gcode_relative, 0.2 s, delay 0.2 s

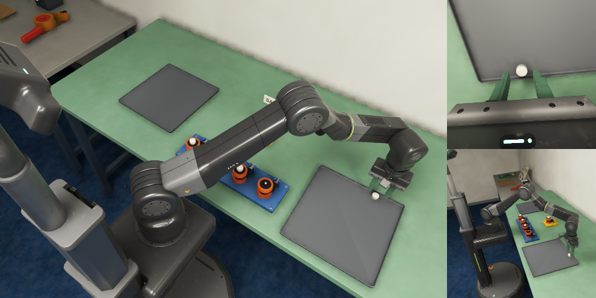R 546 -515 42, 0 0 -100, 2 100 0, 41. Base. Camera -233 -420 982, 52 35 -78, 57 -82 1

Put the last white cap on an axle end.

G91 G1 X0.3 Y0.4 Z-5.5 A0.1 B0.1 C0.0 S0.6
